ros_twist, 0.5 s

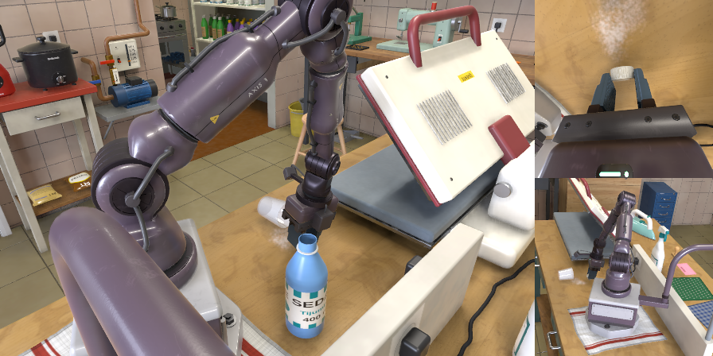R 295 142 43, -13 12 -98, 96 26 -9, 31. Camera 25 -431 533, 28 83 -48, 94 -33 -2

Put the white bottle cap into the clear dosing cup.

twist: {linear: {x: 0.036, y: 0.069, z: -0.002}, angular: {x: 0.71, y: 0.15, z: 0.14}}
gripper: {position: 0.029}
